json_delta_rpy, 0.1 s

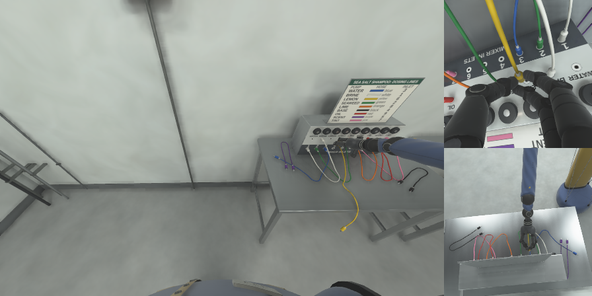R 913 -856 1048, 77 -6 -63, 27 93 25, 0, tips 0 -11 175, 15 18 179, -15 -1 173. Base. Camera 140 -13 1746, 73 -1 -68, -1 -100 -1

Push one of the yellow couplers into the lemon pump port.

{"arm": {"position": {"x": 5.5, "y": 0.7, "z": -2.1}, "rotation": {"roll": 0.0, "pitch": 0.1, "yaw": 0.5}, "thumb": {"thumb_x": 0.0, "thumb_y": -1.9, "thumb_z": 2.6}, "index": {"index_x": 0.0, "index_y": 1.5, "index_z": 1.0}, "middle": {"middle_x": 0.0, "middle_y": 1.4, "middle_z": 1.2}}}
